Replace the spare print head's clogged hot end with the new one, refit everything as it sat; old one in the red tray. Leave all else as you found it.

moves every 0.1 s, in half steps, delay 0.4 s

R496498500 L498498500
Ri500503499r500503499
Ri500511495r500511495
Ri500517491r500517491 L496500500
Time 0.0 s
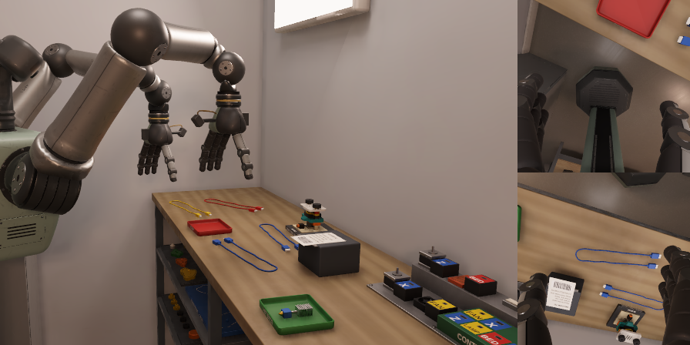C510 R481548541500600500435500576126t500425645i523574647m500574647r477574647e443479475 L427563609500600500565500424126t500576645i523426647m500426647r477426647e351482623

Ri500521487r500521487
Ri500516489r500516489
Ri500511492r500511492
Ri500507495r500507495
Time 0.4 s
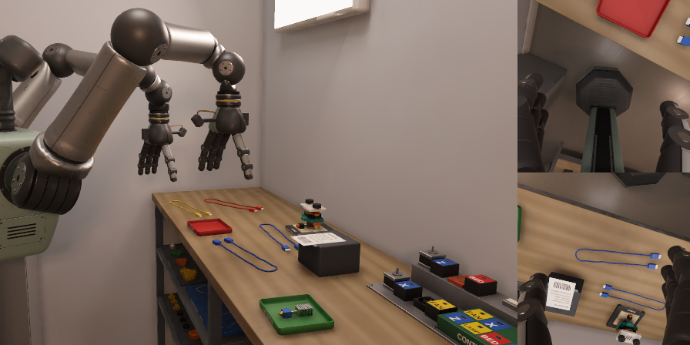C510 R481548540500600500435500576126t500425645i523583643m500574647r477583643e443479475 L427563609499600500565501424126t500576645i523426647m500426647r477426647e351482623

Ri500505496r500505496
hold
Li500498499r500498499
Ri500502498r500502498 Li500490495r500490495
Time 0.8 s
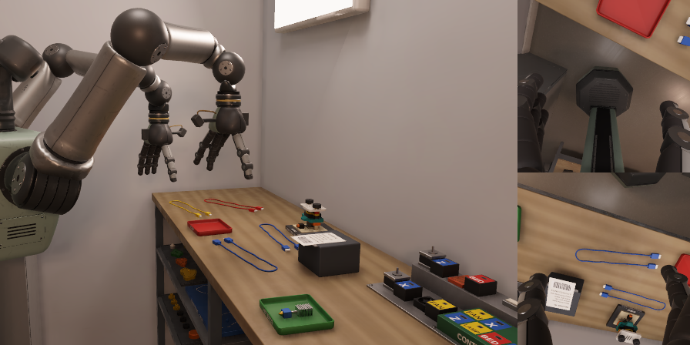C510 R481548540500600500435500576126t500424645i523600631m500574647r477600631e443479475 L427563608499600500565501424126t500576645i523426647m500426647r477426647e351482623

Li500486493r500486493
Li500480489r500480489
Li500485491r500485491
Li500487491r500487491
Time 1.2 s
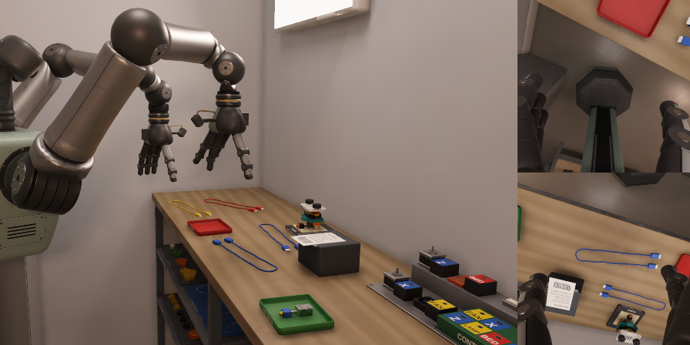C510 R481548540500600500435500576126t500424645i523600631m500574647r477600631e443479475 L427563609499600500565501424126t500576645i523423645m500426647r477423645e351482623

Li500491493r500491493
hold
hold
hold
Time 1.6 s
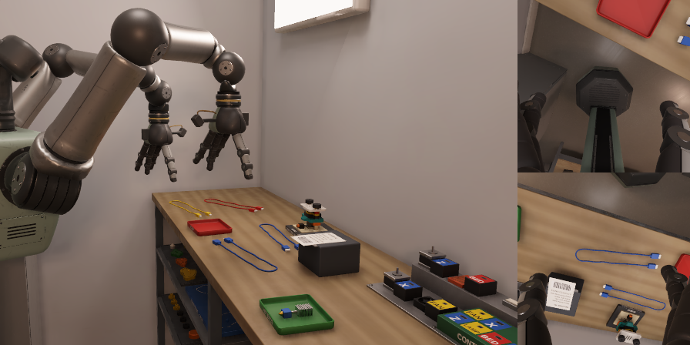C510 R481548540500600500435500576126t500424645i523601631m500574647r477601631e443479475 L427563609499600500565501424126t500576645i523403634m500426647r477403634e351482623

R498500500
Re508496501 Le504496506
Re512492499 Le505492508
Re512490497 L498500500e507490511
Re514490497 Le507490511
Re514486497 Le507486513
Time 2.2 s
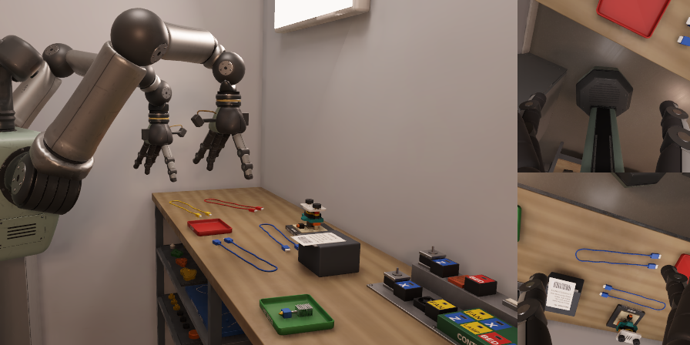C510 R481548540500600500435500576126t500424645i523601631m500574647r477601631e444478475 L427563609499600500565501424126t500576645i523399630m500426647r477399630e351481623

Re516484497 L496500500e509484513
Re518482495 Le509482515
Re518480497 Le511482515
Re518478497 Le513480515
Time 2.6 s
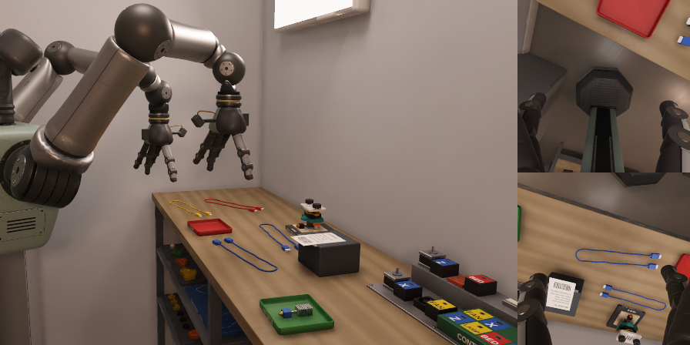C510 R481548540500600500435500576126t500424645i523601631m500574647r477601631e446476473 L427563609500600500565501424126t500576645i523399630m500426647r477399630e352478625

Re518478497 Le513480515
Re518478499 Le513480513
Re518478499 Le513480513
Re518478501 Le513480513
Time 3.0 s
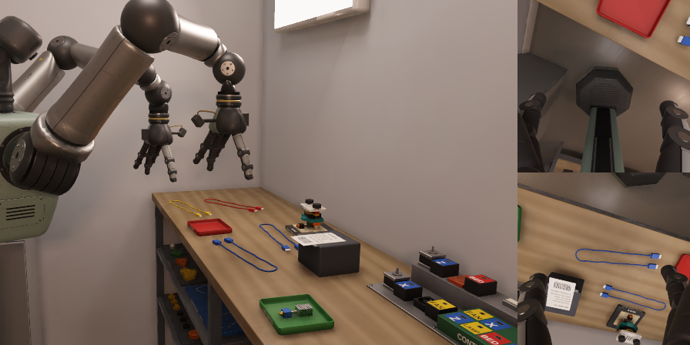C510 R481548540500600499435500576126t500424645i523601631m500574647r477601631e450471472 L427563608500600500565500424126t500576645i523399630m500426647r477399630e354474628

Re518476501 L496500502e513480511
Re516476503 Le515480511
Re518476503 Le515480511
Re518476505 Le515480509
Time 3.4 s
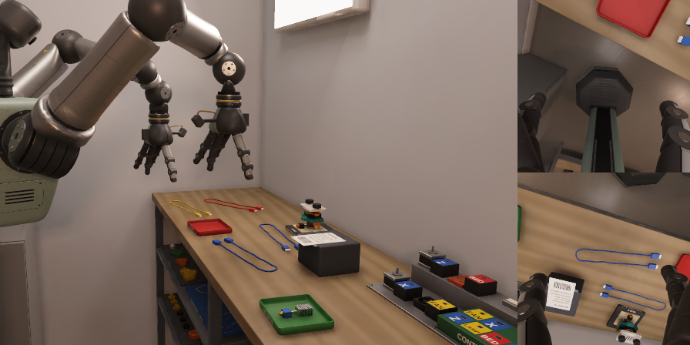C510 R481548540500600500435500576126t500424645i523601631m500574647r477601631e453466471 L427563608499600500565500424126t500576645i523399630m500426647r477399630e357469631

Re516474505 Le515480509
R498498500e516476507 Le515482509
Re516476507 Le516482507
Re516478507 Le516482507
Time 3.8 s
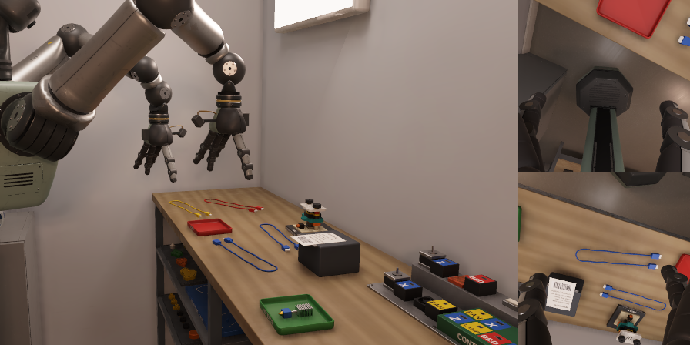C510 R481548540500600500435500576126t500424645i523601630m500574647r477601630e456461470 L427563609499600500565501424126t500576645i523399630m500426647r477399630e359464633

Re516476507 L498498500e516482507
R496498500e513480509 Le514486505
Re510484507 Le512490503
R496496500e508490507 Le508494503
